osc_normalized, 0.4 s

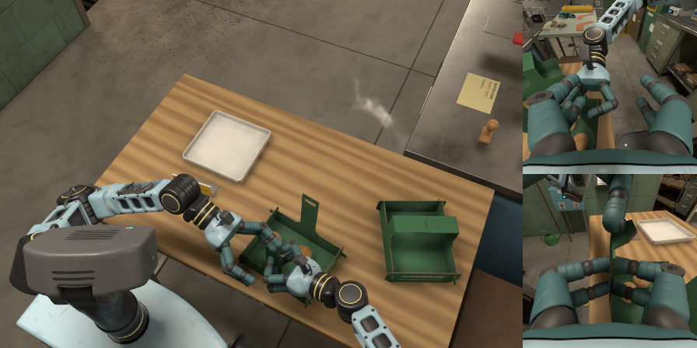R 340 -96 147, 14 94 -31, 99 -14 0, 0, tips 19 -5 107, 19 7 107, -19 6 107, -19 -6 107. L 298 -103 236, -13 -93 -34, -99 14 0, 80, tips 18 48 131, 19 -48 131, -19 -44 131, -19 48 131. Base. Camera -11 -300 1159, 46 27 -85, 47 -88 -3

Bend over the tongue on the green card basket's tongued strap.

[0.000, 0.000, 0.000, 0.000, 0.000, 0.000, 1.00, 0.000, -0.003, 0.007, 0.000, 0.000, 0.000, 0.000, 0.000, 0.000, 0.000, 0.000, 0.000, 0.023, -0.003, -0.079, 0.000, 0.000, 0.000, -0.43, 0.000, 0.000, 0.000, 0.000, 0.000, 0.000, 0.000, -0.019, -0.003, 0.000, 0.000, 0.000, 0.000, 0.000, 0.000]
